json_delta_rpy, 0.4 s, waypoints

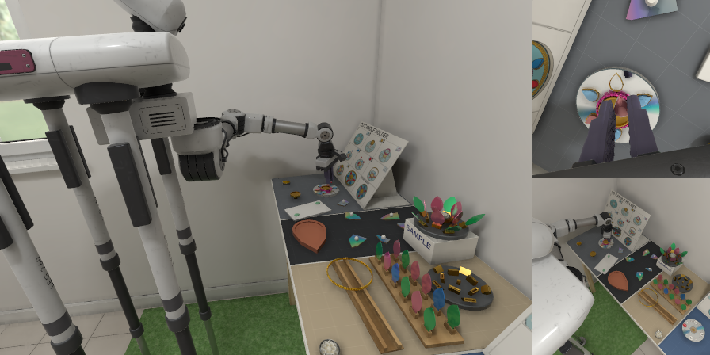R 738 300 76, 15 10 -98, -78 -60 -18, 14. Base. Camera 299 -702 546, 14 91 -38, 98 -19 -9

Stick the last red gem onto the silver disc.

{"arm": {"position": {"x": 17.1, "y": 6.1, "z": -31.6}, "rotation": {"roll": -5.0, "pitch": 8.8, "yaw": -14.3}, "grip": 0.00}, "base": {"forward": 0.0, "left": -0.1, "turn_left": 0.0}}
